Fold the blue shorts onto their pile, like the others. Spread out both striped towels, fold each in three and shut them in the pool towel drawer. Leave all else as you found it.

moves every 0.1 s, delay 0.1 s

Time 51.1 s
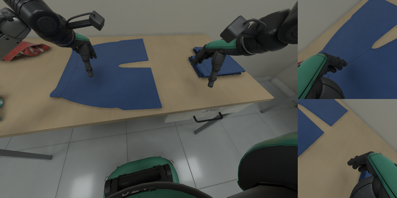C556 R549555323501600500479500598096t515488623i521606624m504606625r487607622l472604602e621540259 L444563337500600500521500402096t515512623i521394624m504394625r488393622l472396602e391549260 E487542

hold
E509499
E531498
E563496
E597494
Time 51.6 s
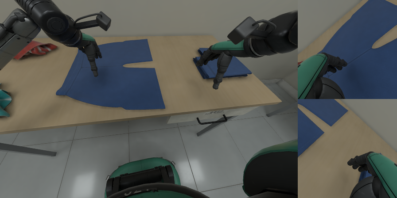C556 R558555317501600500489500599096t515488623i521606624m504606625r487607622l472604602e624540246 L455563342500600500511500401096t515512623i521394624m504394625r488393622l472396602e394549271 E493542

E625491
E642490
E645490
E636491
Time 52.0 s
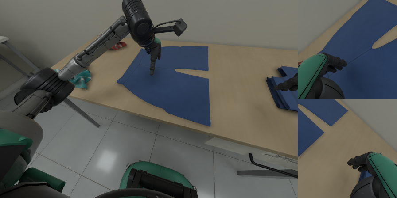C553 R590555280501600500535500594096t515488623i521606624m504606625r487607622l472604602e617541187 L510564348500600500465500406096t515512623i521394624m504394625r488393622l472396602e423549312 E521540

E614492
E582494
hold
hold
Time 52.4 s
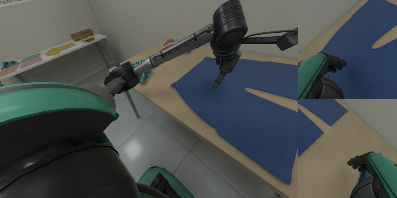C546 R603557232501600500573500568096t515488623i521606624m504606625r487607622l472604602e584542137 L561565329500600500427500432096t515512623i521394624m504394625r488393622l472396602e468551336 E548538

hold
hold
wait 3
E496500
E481500
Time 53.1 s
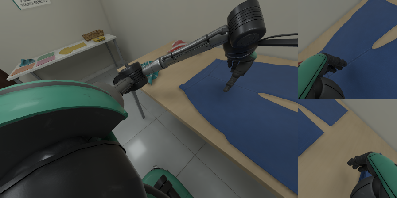C546 R603557228501600500576500565096t515488623i521606624m504606625r487607622l472604602e580542133 L566565327500600500424500435096t515512623i521394624m504394625r488393622l472396602e472551337 E550538

E456499
E425498
E395497
E370496
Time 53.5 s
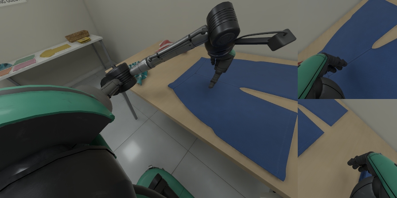C547 R602557243501600500566500575096t515488623i521606624m504606625r487607622l472604602e593542146 L551565336500600500434500425096t515512623i521394624m504394625r488393622l472396602e457551332 E542538

E351495
E338495
E334495
E338495
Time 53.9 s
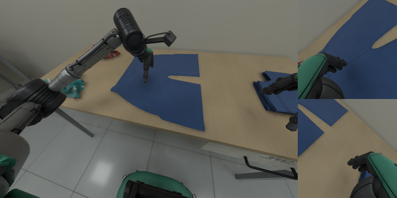C550 R571556305501600500505500600096t515488623i521606624m504606625r487607622l472604602e624541224 L473565346500600500495500400096t515512623i521394624m504394625r488393622l472396602e402550285 E502536

E350495
E369496
E395497
E427498
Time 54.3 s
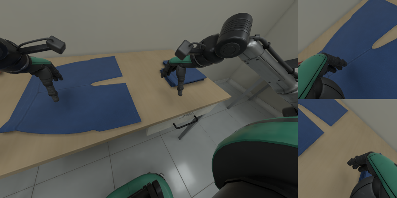C547 R513558333501600501446500584096t515488623i521606624m504606625r487607622l472604602e604543298 L410566310500600500554500416096t515512623i521394624m504394625r488393622l472396602e387552219 E466535

E459499
hold
hold
hold
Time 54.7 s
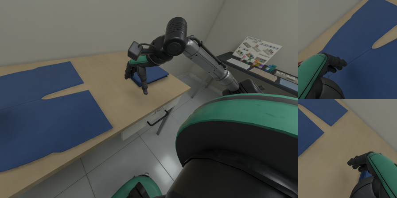C544 R493559335500600501431500573096t515488623i521606624m504606625r487607622l472604602e589544317 L397567292500600500569500427096t515512623i521394624m504394625r488393622l472396602e391553199 E455535

hold
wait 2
B499501500
B495508498
B488519496
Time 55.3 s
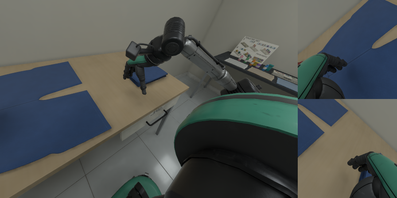C544 R493559334500600501431500572096t515488623i521606624m504606625r487607622l472604602e589544317 L397567292500600500569500428096t515512623i521394624m504394625r488393622l472396602e391553198 E455535

B481529494
B477536493
B476538492
B477535492
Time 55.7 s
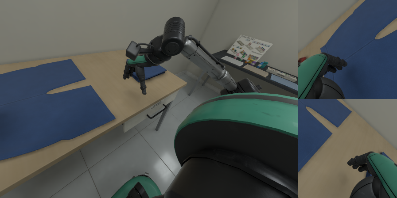C544 R493559335500600501431500572096t515488623i521606624m504606625r487607622l472604602e589544321 L396567292500600500569500428096t515512623i521394624m504394625r488393622l472396602e392553201 E455535

R500501502 B482527494
B489516497
L501500503
hold
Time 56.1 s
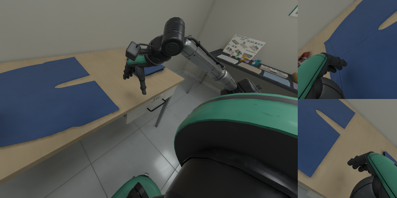C544 R493558335501600501431500572096t515488623i521606624m504606625r487607622l472604602e589544319 L397567292500600501569500428096t515512623i521394624m504394625r488393622l472396602e391553199 E455535

hold
hold
hold
hold
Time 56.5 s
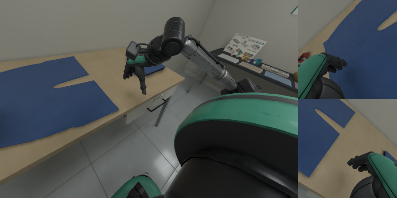C544 R493559335500600501431500572096t515488623i521606624m504606625r487607622l472604602e589544317 L397567292500600500569500428096t515512623i521394624m504394625r488393622l472396602e391553198 E455535

hold
hold
R497503500t500501500r500497500l500498501 L497501499t500499500r500503500l500502501
R493506498t500507502i500496501m500498500r500495500l500496502 L494503496t500493502i500504501m500502500r500505500l500504502
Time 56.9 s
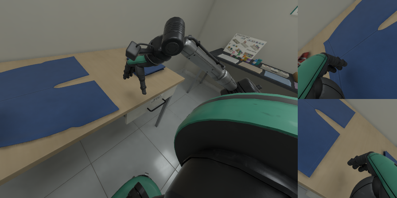C544 R493559335500600501431500572096t515488623i521606624m504606625r487607622l472604602e589544317 L396567292500600500569500428096t515512623i521394624m504394625r488393622l472396602e391553198 E455535

R490508497t500501501i500498501r500498500l500499500 L491505495t500499501i500502501r500502500l500501500
R488510497t500505501i500495501m500495500r500495500l500499501 L489506494t500495501i500505501m500505500r500505500l500501501
R486512498t500504500i500495500m500495500 L487506494t500496500i500505500m500505500
R485513498i500494500m500495500r500495500l500497502 L486507493t500495500i500506500m500505500r500505500l500503502
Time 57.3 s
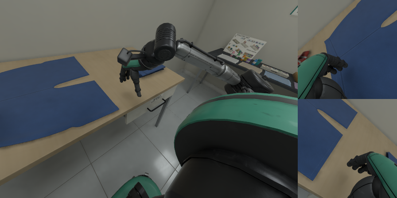C544 R488564334501600501431500572092t515493624i521599626m504602625r488600622l472602604e588532319 L392570290500600500569500428092t515507624i521401626m504399625r488400622l472398604e391553194 E455535

R484514497t500503500i500496500m500495500r500496500l500498501 L485508492t500497500i500504500m500505500r500504500l500502501
R483515497i500495500m500495500r500495500l500497502 L485508492i500505500m500505500r500505500l500503502
R483515497m500495500r500496500l500496502 L484508492m500505500r500504500l500504502
R482515497499500501500t500502499i500495500m500495500r500495500l500496502 L484509492t500498499i500505500m500505500r500505500l500504502
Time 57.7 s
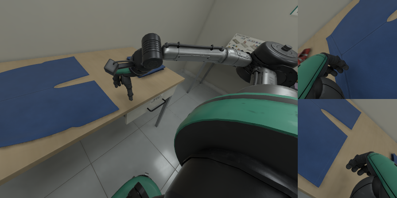C544 R480570333501600501431500572082t515497625i521593625m504595625r488594622l472597606e582512321 L385573287500600500569500428082t515503625i521407625m504405625r488406622l472403606e391554189 E455535

R482516497t500504500m500495500 L484509492t500496500m500505500
R483516497t500505500i500495500m500495500r500495500l501496502 L484508492t500495500i500505500m500505500r500505500l500504502
R484514497t500505500m500495500l501496502 L485508493t500495500m500505500l500504502
R485513497t500505500i500495500m500495500r500495500l500496501 L486507493t500496500i500505500m500505500r500505500l500504501
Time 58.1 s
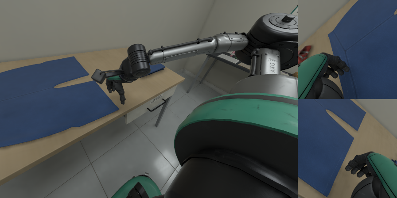C544 R473577331500600500431500572071t515502624i521588625m504589625r488589622l472592608e571502324 L378577284500600500569500428071t515498625i521412625m504411625r488411622l472408608e391555184 E455535

R486512497t500505500m500495500l500496501 L487506493t500496500m500504500r500504500l501504501
R487511498t500505500i500495500m500495500r500495500l500496500 L488506494t500496500i500505500m500505500r500505500l500504500
R490509498t500504500m500496500l499499499 L490506495t500496500m500504500r500504500l500501499
R492507499t500504500l499501499 L493504497t500496500l499499499
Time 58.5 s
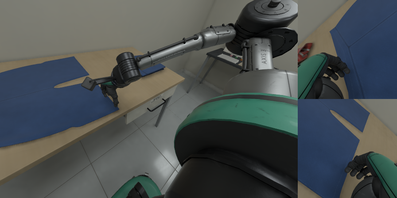C544 R467582330500600500431500572060t515508624i521582625m504583625r488583622l473583611e562499326 L373580281500600500569500428061t515493624i521418625m504417625r488417622l473417611e391555181 E455535

R496504499t500503500i500498500l499501498 L497501498t500495500l499497498
Rt500511500i500494500m500497500 L499500499t500494500i500503500m500502500l499498498
Rt500501500i500499500m500499500l499502498 Lt500488499i500507499m500504499
Rt500499500i500502500l500501499 Lt499500500i500499500m499500500l499499499
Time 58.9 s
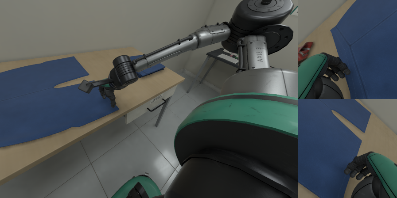C544 R466583330500600500431500572049t515515625i521578625m504581625r488583622l473584609e560499326 L372580281500600500569500428050t516485624i521421625m504419625r488418622l473416610e391555180 E455535

R500500500m500501500 L500501500i500497500m500499500
R499505500t500499500 L498506502t500505500
R498510501 L497512503t500502500
R497514502 L496518504
